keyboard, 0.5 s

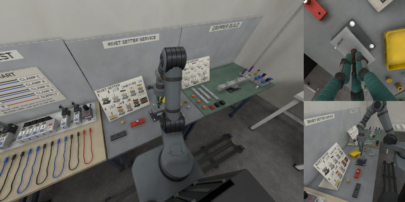R 61 664 547, 0 100 1, -41 -1 91, 11. Camera 822, 0 75 66, 100 0 0

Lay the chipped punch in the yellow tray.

> r65 s1 x11
